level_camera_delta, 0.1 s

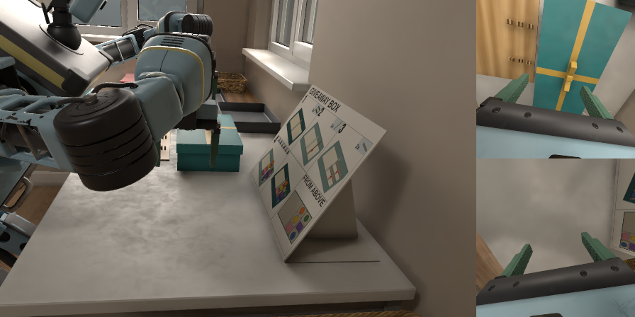R -84 293 747, -1 100 1, 99 1 14, 97. L -113 271 1222, 1 100 -1, 99 -1 10, 102. Base. Camera 444, 3 35 94, 100 -7 0

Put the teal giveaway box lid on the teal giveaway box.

R500501500500500500509 L468493501500502501506 B500500500
